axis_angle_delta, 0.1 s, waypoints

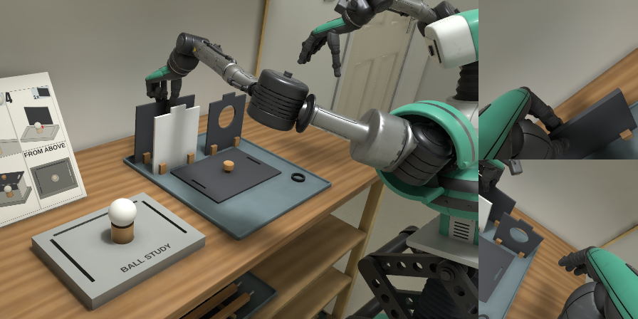R 454 77 1098, 0 0 -100, 100 0 0, 96, tips 15 -12 123, 21 106 124, 4 106 125, -13 107 122, -28 104 102. L 720 362 934, -1 1 -100, -100 -8 1, 0, tips 15 -37 124, 19 -52 126, 7 -52 124, -10 -40 63, -21 -39 57. Base. Camera -208 1022 1395, 61 -64 -47, -67 -73 12

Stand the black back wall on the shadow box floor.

right position: -0.1 0.0 0.0; rotation: 0.60 -0.80 0.04 0.1
left position: -0.1 0.0 4.3; rotation: -0.17 -0.97 0.18 0.6; gripper: 0.0; thumb: 0.4 -3.0 -1.4; index: 0.0 1.7 -0.8; middle: -0.2 1.2 -0.6; ring: 0.0 0.0 -0.5; little: 0.0 0.0 -0.4
base: 0.0 0.0 0.0
